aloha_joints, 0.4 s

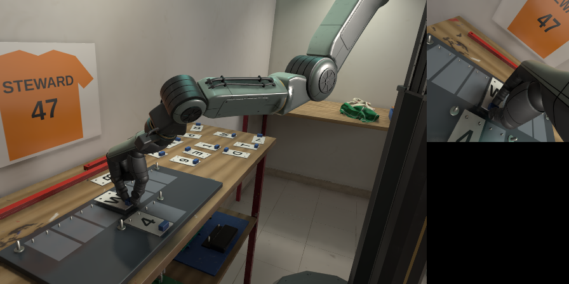R joints -44 29 62 -34 -75 67, 616 376 45, 0 0 -100, 95 -32 0, 0, tips 19 42 148, 22 67 150, 8 54 76, -14 49 71. Torso joints 787. Base. Camera 349 906 381, 15 -93 -33, -98 -18 6
[-0.766, 0.507, 1.085, -0.589, -1.306, 1.170, 0.00, 0.019, 0.042, 0.148, 0.022, 0.067, 0.150, 0.008, 0.054, 0.076, -0.014, 0.049, 0.071, 0.787, 0.000, 0.000, 0.000]

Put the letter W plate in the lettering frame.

[-0.766, 0.509, 1.055, -0.594, -1.283, 1.185, 0.00, 0.022, 0.054, 0.144, 0.024, 0.054, 0.145, 0.008, 0.053, 0.076, -0.014, 0.049, 0.072, 0.787, 0.000, 0.000, 0.000]
